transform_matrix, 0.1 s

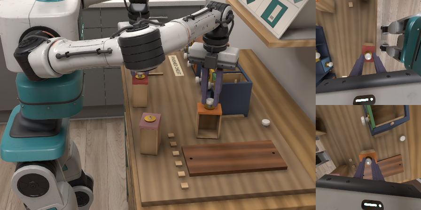R 511 -198 143, 1 1 -100, 89 -46 1, 23. L 323 17 143, 0 0 -100, -99 -12 0, 35. Base. Camera 225 -1178 724, 11 85 -51, 99 -12 2
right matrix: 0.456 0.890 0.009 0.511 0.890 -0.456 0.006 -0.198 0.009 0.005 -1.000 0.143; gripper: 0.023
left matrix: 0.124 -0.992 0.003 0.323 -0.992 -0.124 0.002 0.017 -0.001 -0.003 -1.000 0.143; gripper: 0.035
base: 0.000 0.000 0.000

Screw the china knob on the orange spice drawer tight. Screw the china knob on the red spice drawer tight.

right matrix: 0.460 0.888 0.001 0.512 0.888 -0.460 0.003 -0.200 0.003 -0.001 -1.000 0.133; gripper: 0.000
left matrix: 0.405 -0.914 0.003 0.324 -0.914 -0.405 0.002 0.018 -0.001 -0.003 -1.000 0.143
